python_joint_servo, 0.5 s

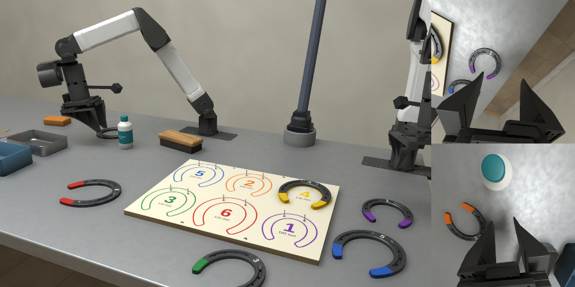R joints -47 33 77 77 86 24, 314 -533 49, -4 14 -99, 95 32 0, 40. L joints -7 -2 110 68 91 14, 295 320 93, 7 2 -100, -35 94 0, 75. Camera 1122 270 404, -83 -42 -35, -46 89 1
right.servo_j([-0.826, 0.583, 1.343, 1.349, 1.506, 0.419])
right.gripper.move(0.040)
left.servo_j([-0.118, -0.041, 1.920, 1.191, 1.586, 0.242])
left.gripper.move(0.075)

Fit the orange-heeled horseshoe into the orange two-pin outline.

right.servo_j([-1.023, 0.621, 1.352, 1.345, 1.496, 0.382])
